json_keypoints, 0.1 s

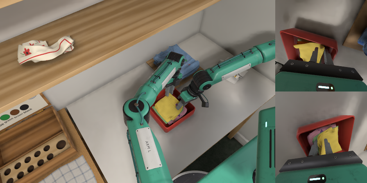R 483 -139 57, 12 38 -92, -4 92 38, 22. L 587 -146 55, -18 24 -95, 5 -97 -25, 22. Base. Camera 134 279 938, 52 -26 -81, -53 -84 -7
{"right": {"points": [468.3, -185.4, 166.8, 483.7, -158.8, 48.8, 482.2, -119.8, 65.0]}, "left": {"points": [609.3, -174.6, 169.2, 588.2, -166.5, 49.6, 586.1, -126.2, 59.9]}, "base": [0.0, 0.0, 0.000]}

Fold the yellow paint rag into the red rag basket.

{"right": {"points": [468.9, -194.4, 174.4, 484.4, -167.9, 56.5, 482.8, -128.8, 72.7]}, "left": {"points": [609.4, -178.9, 174.2, 588.4, -170.9, 54.5, 586.3, -130.6, 64.8]}}
